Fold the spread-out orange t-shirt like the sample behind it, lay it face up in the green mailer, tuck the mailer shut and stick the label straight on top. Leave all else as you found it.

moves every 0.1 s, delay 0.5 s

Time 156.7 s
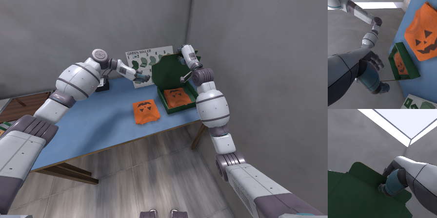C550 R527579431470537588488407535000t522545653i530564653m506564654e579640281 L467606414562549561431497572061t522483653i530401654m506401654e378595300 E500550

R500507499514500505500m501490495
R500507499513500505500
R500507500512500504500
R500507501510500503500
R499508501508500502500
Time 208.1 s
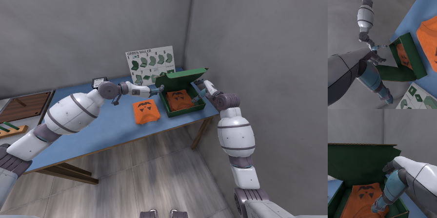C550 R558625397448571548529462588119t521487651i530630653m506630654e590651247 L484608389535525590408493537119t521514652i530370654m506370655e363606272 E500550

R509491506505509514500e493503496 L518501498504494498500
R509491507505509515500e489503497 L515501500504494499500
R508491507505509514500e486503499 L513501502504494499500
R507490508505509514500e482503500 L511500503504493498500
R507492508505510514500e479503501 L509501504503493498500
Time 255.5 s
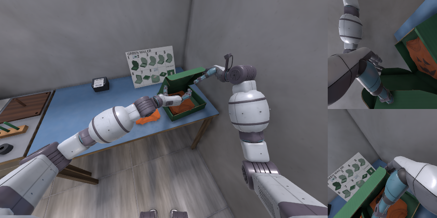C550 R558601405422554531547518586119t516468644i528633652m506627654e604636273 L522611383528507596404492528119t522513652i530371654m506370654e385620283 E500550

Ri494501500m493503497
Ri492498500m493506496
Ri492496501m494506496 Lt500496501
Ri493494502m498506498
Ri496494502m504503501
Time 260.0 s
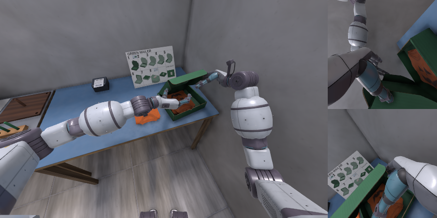C550 R561606399422554531547518586119t516468644i527637651m508631654e606639265 L522616377546512588412495547119t522511652i530371654m506370654e373599292 E500550

R503509492i497496502m493501498 L499508496497506500500
R502510492i492501500m498506498 L498508496497506500500
R501509493i492505498m501507499 L499507497497505500500
R501510493i492506497m503505500 L499508497497504500500t501498501
R501508495i495505497 L500506498
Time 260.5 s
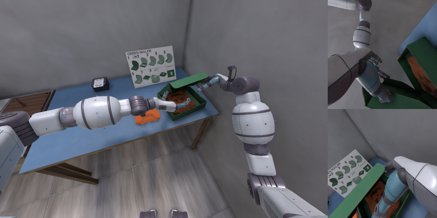C550 R563610395422554531547518586119t516468644i535629654m505618656e607641259 L522620374555515582417498556119t522510652i530371654m506370654e369583299 E500550

Ri500502499m502501500
Ri506497502 L501502500499501500500
Ri508497502m501501499 L501500501
Ri508496502 Lt501499500
Ri508495502m499500500
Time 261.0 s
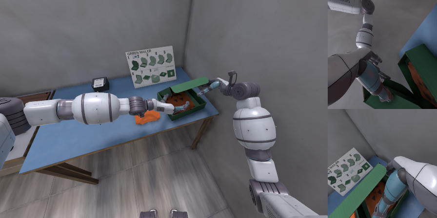C550 R564614392422554531547518586119t516468643i525637650m505626655e607642254 L521623372559518579420500560118t522509652i530371654m506370654e369573304 E500550

Ri505493503
Ri501492503 Lt501498500
Ri495493503
Ri492494502
Ri492497501 Lt500497501
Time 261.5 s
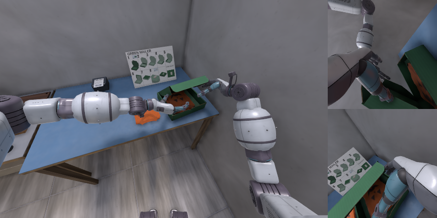C550 R564615392422554531547519586119t516468644i534635652m506626654e607642254 L521623372559519578420500561119t522510652i530371654m506370654e370572304 E500550

Ri492501499 Lt500498501
Ri496504498
R500500500i501506498 L500500500
R501500501i508506498 L499500500t499498500
R503500503i508506498 L497500499
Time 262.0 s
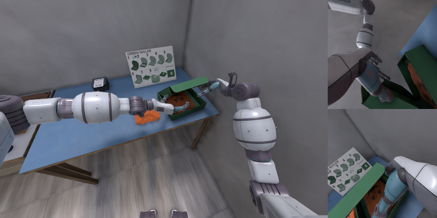C550 R564615392422554531547518586119t516468644i528630653m506626654e607642254 L521623372559519578420500561118t523509652i530371654m506370654e370572305 E500550

R505500504i509505498 L495500499t499499500
R505499504i508505498 L494499499t500498500
R505498504 L494498500t500498501
R505497505i500501500 L495498500e498490502
R504497505i493494502 L495498501t501499500
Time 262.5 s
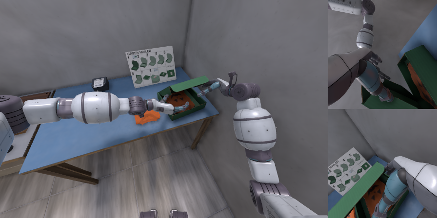C550 R564615392422554531547518586119t516468644i530635651m506626654e608642254 L521623372560519578420500561118t522510652i530371654m506370654e369572304 E500550

R503498505i491491504 L496498502
R502497505i493493503 L496497502
R501498505i494494502 L496497502
R500498504i497494502 L497497502
R500499502i500497501 Lt499503500
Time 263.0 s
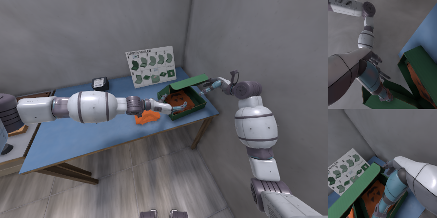C550 R567613394422554531547519586119t516468644i533636651m506626654e609641256 L517622371560519578421500561117t522508652i530371654m506370654e367568304 E500550

Ri505502500 Lt499505500
Ri508507498 L500500500t499505500
Ri508507498
Ri503506498
Ri498501500m500495500
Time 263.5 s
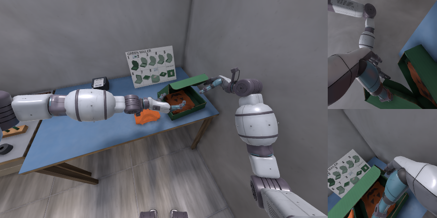C550 R567612396422554531547518586119t516468644i527628654m506626654e609640258 L516621372560519578421500561119t522510652i530371654m506370654e367565304 E500550

Ri496499500
hold
hold
hold
Ri499506498
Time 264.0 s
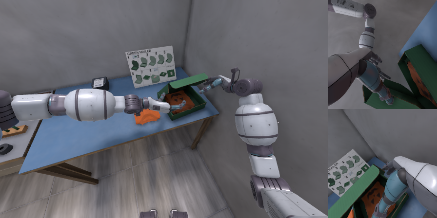C550 R567612396422554531547518586119t516468644i534636651m506625654e609640258 L516621372560519578421500561119t521514652i530371654m506370654e367565304 E500550

hold
Ri499506498
Ri500502499
Ri501499500
hold
Ri500498501
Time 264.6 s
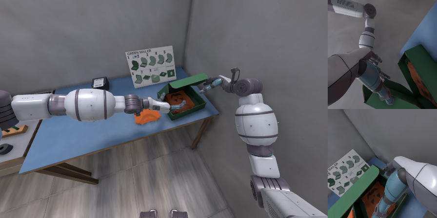C550 R567612396422554531547518586119t516468644i530633652m506621654e609640258 L516621372560519578421500561119t521514652i530371654m506370654e367565304 E500550

Ri500497501
Ri500498501
R500500501i500501500 L500499500
R501499502i500501500
R501498503i500501500 L499497501
R502497505 L499495501
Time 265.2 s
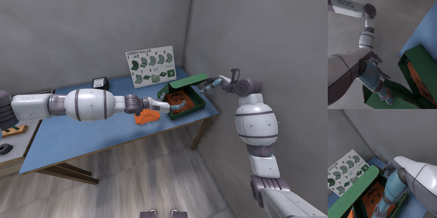C550 R567612396422554531547518586119t516468644i530633652m506621654e609640258 L516621372560519578421500561119t521514652i530371654m506370654e367565304 E500550

R502496507 L499492502
R501495508 L499492502
R499494508 L499491502
R497493508 L499492502
R495492508 L499492502
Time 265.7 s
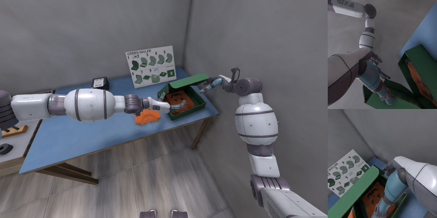C550 R568612397422554531547519586119t516468644i530632653m506621654e609639259 L516620372560519578421500561119t521514652i530371654m506370654e366564304 E500550

R494491508 L499493502
R494492508 L499494501
R495494506 L500496501
R496497503 L502497502
R495497500 L504497503
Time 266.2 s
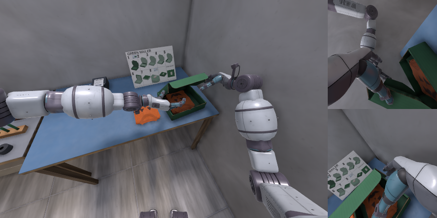C550 R567608401422554531547519586119t516468644i530631653m506621654e609638264 L515616373560519578421500561119t521514652i530371654m506370654e366561304 E500550

R495499498 L504498504
R495500498 L504499503
R495500498 L504500503
R495500498m500499500 L505500502
R495500497m501497501 L505500502
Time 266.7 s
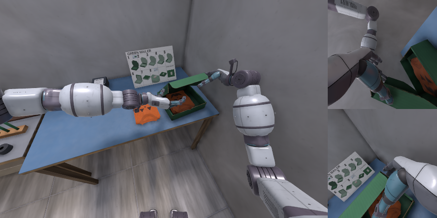C550 R564606404422554531547519586119t516468644i530631653m506621654e607637268 L516613374560519578421500561119t521514652i530371654m506370654e366560305 E500550

R495501497m501495501 L505500501
R496501498m501493501 L504501500t501497501
R497501499m501491501 L504501500t501496502
R497501499i500503499m500490500 Lt501495502
Ri500505498m500490500 L503500500t501494502
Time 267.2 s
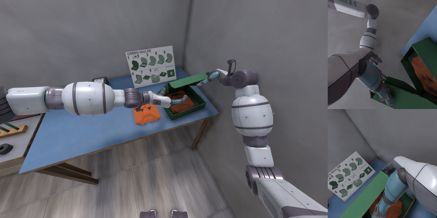C550 R563605403422554531547518586119t516468643i530631653m505623654e607637268 L517613376559519578420500561119t521516651i530371654m506370654e368561306 E500550

Ri501506497m499492499 Lt501494502
Ri500502499m499494499 Lt501493502
Ri500499501m500497500
Rm501500500 Lt500493502
Rm503502501
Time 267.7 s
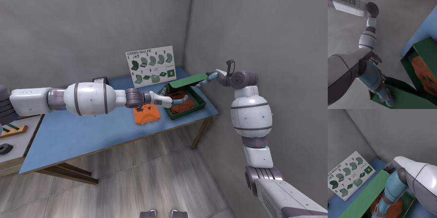C550 R561606402422554531547518586119t516468644i530634652m506619655e606638267 L518613376559519578420500560119t521517651i530371654m506370654e368562306 E500550

Ri500499501m504503501
Ri500494502m504502501
Ri500494502m502500501
Ri500494503m500496501
Ri500497501m497493500
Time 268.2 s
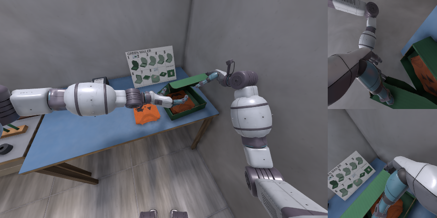C550 R561606402422554531547518586119t516468643i530635651m505621654e606638267 L519613376559519578420500560119t522514652i530371654m506370654e368562306 E500550

Ri500501500m495492499
Ri500501500m495492499
Ri501503499m496492499 Lt499495501
Ri502503499m499494500 Lt499496501
Ri502504499m503496501
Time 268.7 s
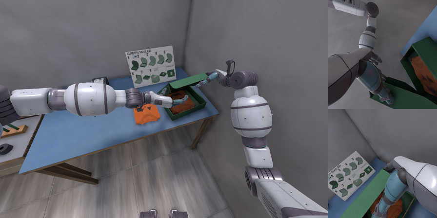C550 R561606402422554532548518586119t516468644i530631653m508623655e606638267 L519613376559519579420500560119t522513652i530371654m506370654e368562306 E500550

Ri501502499m507498501
Ri499500500m507499502
Ri499499501m507500502
Ri499500500m504499501
Rm501497500
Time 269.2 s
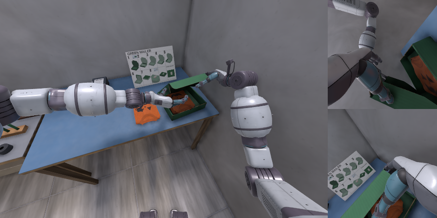C550 R561606402422554531547518586119t516468644i531635652m502619654e606638267 L519614376559519578420500560119t522513652i530371654m506370654e368562306 E500550

Rm496495499 Lt501495501
Rm493495499
Rm493494499
Ri501499501m494493499 Lt501495501
Ri501498501m498493499
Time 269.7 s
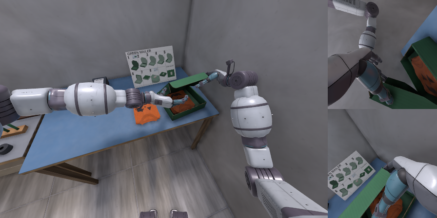C550 R561606402422554531547518586119t516468644i530634652m510624655e606638267 L519613376559519578420500560119t520514652i530371654m506370654e368562306 E500550

Ri502497501m502494500
Ri502498501m507496502
Rm507498503 Lt500496501
Rm507499503
Ri499499501m506501502
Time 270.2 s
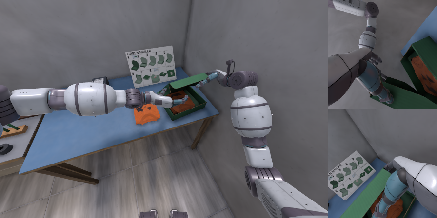C550 R561606402422554531547518586119t516468644i530634652m501620654e606638267 L519614376559519578420500560119t522513652i530371654m506370654e368562306 E500550

Ri498499500m503500500
Ri496500500m499499498
Ri496503499m494502498 Lt501496501
Ri498506497m493502497
Ri501506498m493499498 Lt502496501
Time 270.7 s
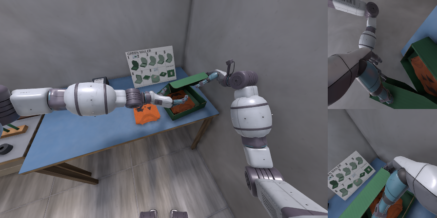C550 R561606402422554531547518586119t516468644i532633652m509621656e606638267 L519613376559519578420500560119t521513651i530371654m506370654e368562306 E500550

Ri504504499m495494499
Ri503498502m499489501
Rm504489502
Ri500495502m507491502
Ri500494503m507492503 Lt500497500
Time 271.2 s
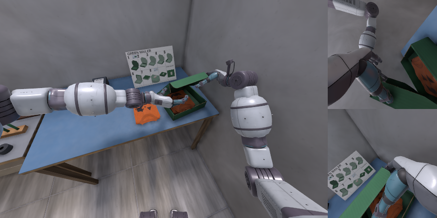C550 R561606402422554531547518586119t516468643i527636651m504626653e606638267 L519613376559519578420500560119t522512652i530371654m506370654e368562306 E500550

Rm506494503 Lt500497500
Ri499494502m506495502
Rm504498501 Lt499497501
Ri500499500m500501498
Ri501505498m495505497
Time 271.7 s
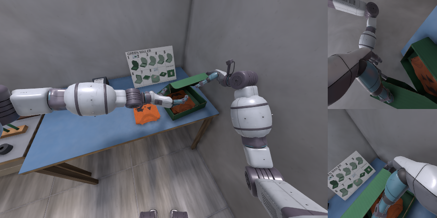C550 R561606402422554531547518586119t516468644i531635651m505620654e606638267 L519613376559519578420500560119t522512652i530371654m506370654e368562306 E500550

Ri501506498m493506496
Ri502506498m493506496
Ri502506498m493502498
Ri503505498m497496501 Lt501497501
Ri503502500m502493504
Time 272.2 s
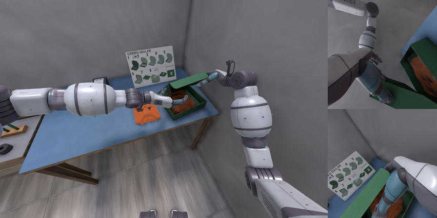C550 R561606402422554531547518586119t516468643i530629654m510619655e606638267 L519613376559519578420500560119t521512651i530371654m506370654e368562306 E500550

Ri502499501m507494504
Ri499496502m507494504
Ri498496502m507492503
Rm506489502 Lt502496501
Ri498496502m504489500
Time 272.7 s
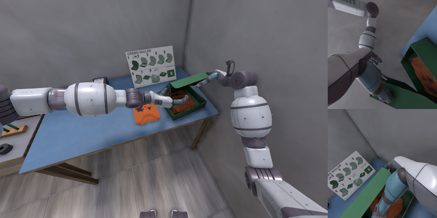C550 R561606402422554531547518586119t516468644i532638650m501626653e606638267 L519613376559519578420500560119t521512652i530371654m506370654e368562306 E500550

Rm500494499
Ri499499500m496500498
Ri500502499m493504497
Ri501505498m493506496
Ri503506498m493505497
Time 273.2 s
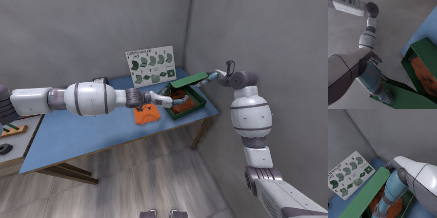C550 R561606402422554531547519586119t516468644i531634652m510620657e606638267 L519613376559519578420500560119t521512652i530371654m506370654e368562306 E500550

Ri504506498m497502499
Ri505505498m502497502
R499500499i503499501m507493504 L502501500t502497500
Ri501495502m507494504
R500501498i497491503m507492503 L502501499499501500500t502497501
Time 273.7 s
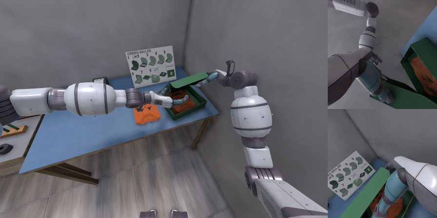C550 R561606402422554531547519586119t516468643i529634652m503624652e606638267 L519613376559519578420500560119t521512652i530371654m506370654e368562306 E500550

R500502498i494491504m506489502 L503501498t502497501
R500502498i493494502m504488500
R499503497i494494502m500492499 L503503498499501499500
R500503497i497494502m496498498 L503503498498501499500
R500504496i501497501m493502497 L504503498
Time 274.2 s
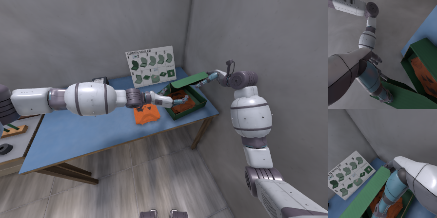C550 R561606401422554531547519586119t516468644i533636651m507623656e606638267 L519614375559519578420500560119t522511651i530371654m506370654e368562306 E500550

R500503496i506500501m493505497 L504502498498501500500
R500504496i508502500m494508497 L503503498
R500504497i508501500m500505500 L503503497498501500500
R500504497i508499500m503500501 L503504497t501496501
R500504497i505498501m505497502 L504503498498502500500
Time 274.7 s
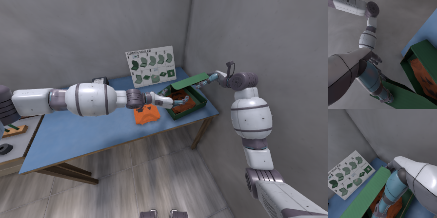C550 R562608400422554531547518586119t516468643i525630653m506618654e606639265 L520615375559520578420501560119t522511652i530371654m506370654e369563307 E500550

R500504496i500496502 L504504498
R500504496i495497501m504496502 L504503498498501499500
R500504496i492494502m503494503 L503504497498501499500
R500504497i492491503m503493503 L502503498
R500504497i492491503 L502503498499502500500
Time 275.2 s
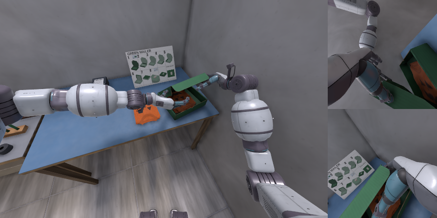C550 R562609399422554531547519586119t516468644i535635652m503624653e607640263 L521616373559522577420502560119t522512651i530371654m506370654e369563307 E500550

R501504497i496493502m499496499 L503504497498501500500
R501504497i501497501m497501498 L503503497498501500500
R501504497i507502500m496506497 L503503497
R501504497i508506498m496506496 L502503498498501499500
R501504497i509507497m499504498 L503504497t501496501
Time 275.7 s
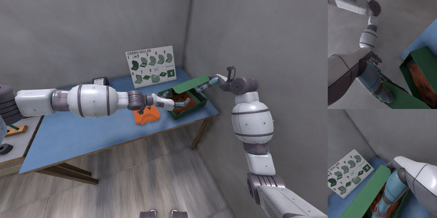C550 R563611397422554531547518586119t516468644i527631653m508619657e607640260 L521617372560523577421504561119t522511652i530371654m506370654e370563308 E500550

R501504497i509505498m502500500 L503504497498501500500
R501504497i506504498m503498502 L503504497
R501504497i502504499 L502503498498501500500
R501505497i495501500 L502504498
R500505497i491497501 L502503498
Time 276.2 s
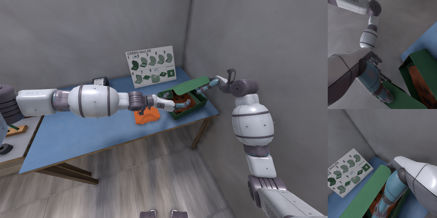C550 R563613396422554531547519586119t516468643i530634652m503622653e607641258 L522619371560526576421505561119t522511652i530371654m506370654e370563308 E500550

R500504498i491491504 L502503498499501499500
R500503498i492493503 L502503498
R500502498i496493503 L501503498498501500500
R500502498i501494503m501500501 L501503498
R500501499i506492504
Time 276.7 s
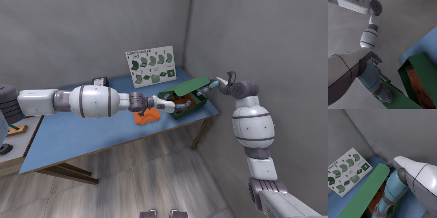C550 R564615394422554531547519586119t516468644i533641649m506621654e607642256 L523621370560528575421506561119t522510652i530371654m506370654e371564308 E500550

Ri508492504
R499501500i507491504m500501500 L501500500
Ri507492503m500500499
Ri504495502
Ri501499501 Lt502497501
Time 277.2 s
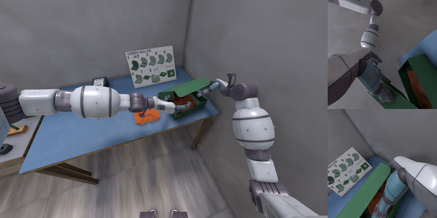C550 R564617394422554531547519586119t516468644i526636651m506620655e607642254 L523622369561529574422508562119t522510652i530371654m506370654e371563309 E500550

Ri495502499
Ri492505498m499500500
Ri492505497
Ri493502498
Ri498499500
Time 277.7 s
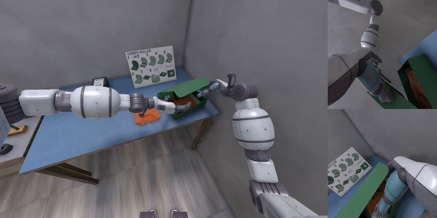C550 R565617394422554531547519586119t516468643i535630654m506621654e607642254 L523622369561529574422508562119t522510652i530371654m506370654e371563309 E500550

Ri504498501 Lt501498500
Ri508500501m501501500 Lt501499500
Ri508502500
Ri508504499 Lt501498501
Ri508502499
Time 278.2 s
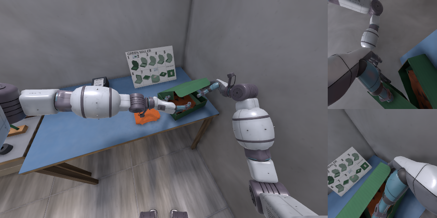C550 R564617394422554531547519586119t516468643i524635651m505621654e607642254 L523622369561529574422508562118t522509652i530371654m506370654e371563309 E500550

Ri504498501
Ri499496502 Lt501498500
Ri493496502
Ri492492503 Lt500498500
Ri492490503 Lt500499500
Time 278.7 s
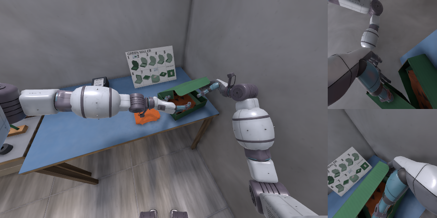C550 R564617394422554531547519586119t516468644i534638651m506621654e607642254 L523622369561529574422508562119t522510652i530371654m506370654e371563309 E500550

Ri494490503
Ri497491503
Ri503495502
Ri508498501 Lt499499500
Ri508502500 Lt498498500
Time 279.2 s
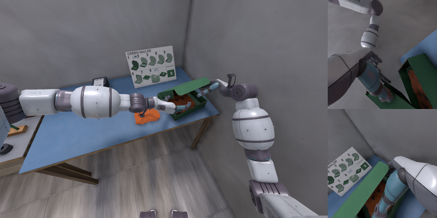C550 R564617394422554531547518586119t516468644i528633652m506621654e607642254 L523622369561529574422508562118t523509652i530371654m506370654e371563309 E500550

Ri508506498 Lt499498500
Ri507506498
Ri504506498
Ri499506497
Ri492504498
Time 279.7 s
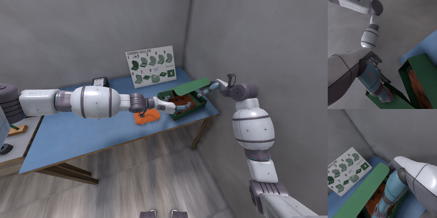C550 R564617394422554531547518586119t516468644i529628654m506621654e607642254 L523622369561529574422508562119t522510652i530371654m506370654e371563309 E500550

Ri492502499
R500500500i492500499 Lt501499500
Ri494493502
Ri498488505
Ri503494503
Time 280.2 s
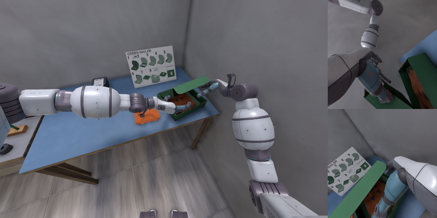C550 R564617394422554531547519586119t516468643i534637651m506621654e607642254 L523622369561529574422508562118t521510651i530371654m506370654e371563309 E500550

Ri508494503
Ri508494503
Ri508494503
Ri505494503
Ri502495502
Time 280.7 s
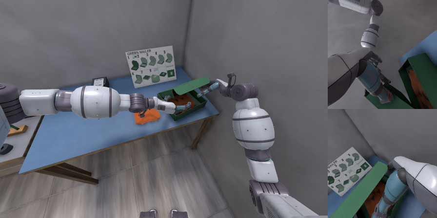C550 R565617394422554531547518586119t516468643i525635651m506621654e607642254 L523622369561529574422508562118t523510651i530371654m506370654e371563309 E500550

Ri496499500
Ri492500500
Ri492501499
Ri492498500
Ri496497501
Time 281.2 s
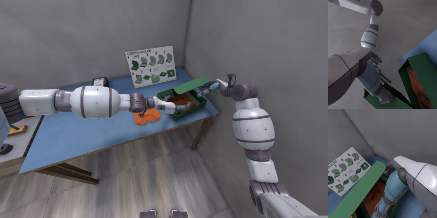C550 R565617394422554531547519586119t516468643i535631653m506621654e607642254 L523622369561529574422508562119t522510651i530371654m506370654e371563309 E500550

Ri500494502
Ri507494503
Ri508496502
Ri508502500
Ri508507498
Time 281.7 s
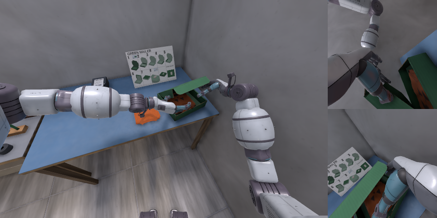C550 R564617394422554531547518586119t516468643i525633652m506621654e607642254 L523622369561529574422508562119t522510651i530371654m506370654e371563309 E500550

Ri505506498
Ri500506497
Ri494506497
Ri492501499
Ri491494502
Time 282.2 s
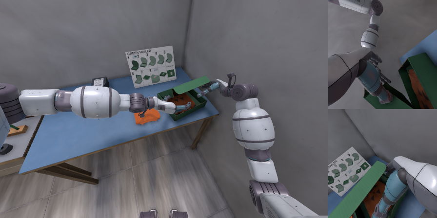C550 R564617394422554531547519586119t516468643i534632653m506621654e607642254 L523622369561529574422508562119t522510651i530371654m506370654e371563309 E500550

Ri492494502
Ri496494502
Ri502494503
Ri508494503
Ri508494503
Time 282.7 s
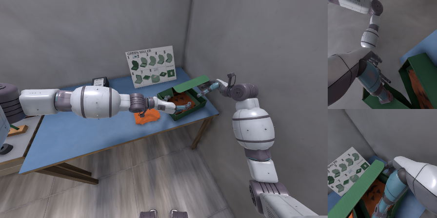C550 R564617394422554531547518586119t516468643i529640649m506621654e607642254 L523622369561529574422508562119t522510651i530371654m506370654e371563309 E500550

Ri508494503
Ri506494503
Ri503495502
Ri498498501
Ri493499500
